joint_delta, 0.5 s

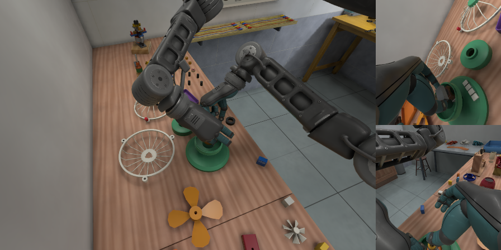R joints 55 11 -77 66 105 -87 -49, 387 34 175, -55 -21 -81, -33 94 -2, 54, tips 16 12 124, 24 81 125, 6 81 125, -10 40 66. L joints 25 11 -79 104 -16 -98 52, 369 -33 123, 10 38 -92, -97 26 0, 15, tips 16 -27 124, 15 -69 125, 7 -45 63, -10 -43 56. Torso joints 484. Base. Camera 568 296 560, -21 -61 -76, -94 34 -1

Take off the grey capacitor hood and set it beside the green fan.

R493501501495501504484496t483503499i500500500m500500500r500499499 L425589417582422493573485t502481494i502518495m500500500r500500500 T499 B500500500
